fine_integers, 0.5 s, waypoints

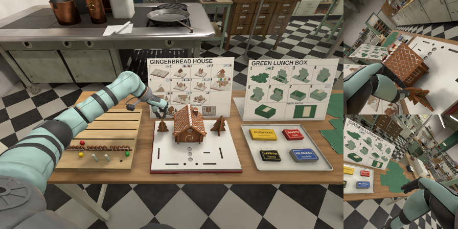R 395 -385 1277, -1 0 -100, 91 -42 -1, 81, tips 13 -10 103, 18 89 104, 3 90 105. L 523 258 976, 3 -5 -100, -40 92 -6, 0, tips 13 -31 104, 14 -45 105, 5 -37 55. Base. Camera 86 30 1487, 65 27 -71, 37 -93 -1
39536,-38457,127681,-26463,-16818,81,8060,1265,-1035,10330,1783,8899,10428,340,8963,10528,52288,25809,97635,-6330,30566,-903,0,1283,-3130,10445,1368,-4542,10531,539,-3712,5521,0,0,0

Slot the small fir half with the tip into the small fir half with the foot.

39552,-38460,127675,-26467,-16821,87,8060,1258,-1031,10331,1785,8896,10429,337,8961,10529,52320,25666,96311,-6337,30596,-769,48,1361,-3792,10213,1472,-3977,10317,535,-3707,5503,-14,10,1
